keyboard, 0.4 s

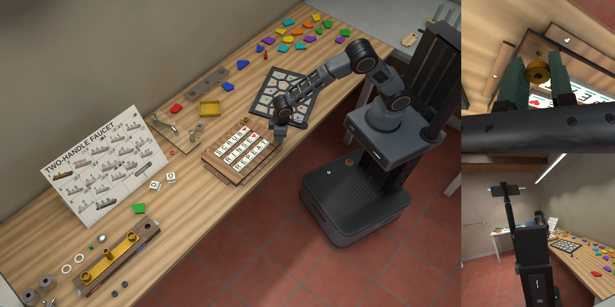R 191 1351 1036, 0 100 0, -4 0 -100, 25. Base. Camera 1419, -1 82 57, 100 1 0

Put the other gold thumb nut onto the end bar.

> a1 f4 s1 x12
